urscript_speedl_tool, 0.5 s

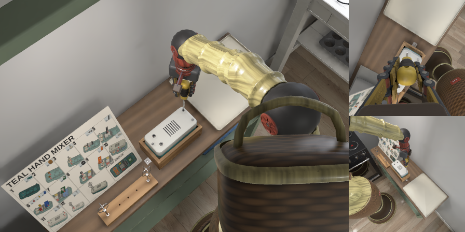R 27 1147 614, 0 100 3, 96 1 -27, 30. Base. Camera 1439, -1 91 41, 100 1 0

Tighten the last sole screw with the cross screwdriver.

speedl(in_tool([-0.002, 0.003, 0.000, -0.03, -0.01, 2.07]), a=5)
rq_move(214)
set_base([0.000, 0.000, 0.000])
